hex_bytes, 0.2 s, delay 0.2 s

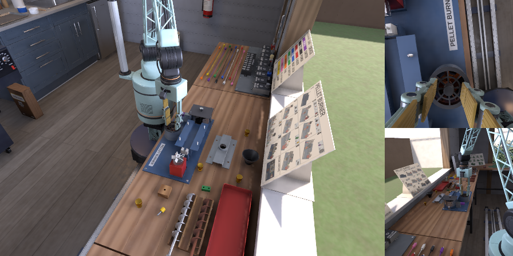R -73 729 858, 0 100 0, -84 0 55, 48. Base. Camera 823, 2 66 75, 100 -3 0

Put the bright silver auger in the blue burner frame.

7FD8076E6800800800BA1800800800
